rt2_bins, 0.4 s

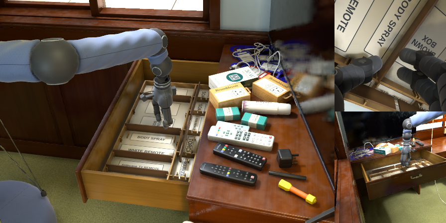R 860 -137 777, -2 11 -99, -20 97 11, 22, tips 0 -23 177, 15 22 178, -15 21 179. Base. Camera 808 -1457 1823, 4 79 -61, 99 -10 -7

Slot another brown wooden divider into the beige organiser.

0 144 114 134 128 127 182 218 128 128 128 128 128 128 128 128 128 128 128 128
